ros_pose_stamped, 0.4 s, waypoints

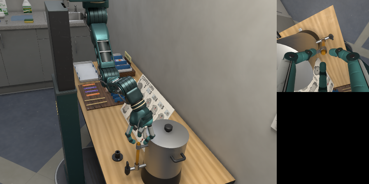R 108 -566 1046, 0 -2 -100, -57 82 -2, 38, tips 0 -28 153, 24 14 152, -23 13 152. Base. Camera -227 -1228 1734, 37 77 -52, 92 -39 6
pose: {position: {x: 0.1083, y: -0.5660, z: 1.0456}, orientation: {x: 0.301, y: -0.953, z: 0.009, w: 0.002}}
gripper: {position: 0.0379}
thumb: {thumb_x: 0.0000, thumb_y: -0.0280, thumb_z: 0.1526}
index: {index_x: 0.0235, index_y: 0.0136, index_z: 0.1523}
middle: {middle_x: -0.0230, middle_y: 0.0133, middle_z: 0.1522}
base: {forward: 0.0000, left: 0.0000, turn_left: 0.000}

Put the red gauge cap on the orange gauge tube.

pose: {position: {x: 0.1769, y: -0.5318, z: 1.1060}, orientation: {x: 0.486, y: -0.867, z: 0.108, w: 0.022}}
gripper: {position: 0.0453}
thumb: {thumb_x: 0.0000, thumb_y: -0.0309, thumb_z: 0.1522}
index: {index_x: 0.0269, index_y: 0.0153, index_z: 0.1527}
middle: {middle_x: -0.0263, middle_y: 0.0150, middle_z: 0.1525}
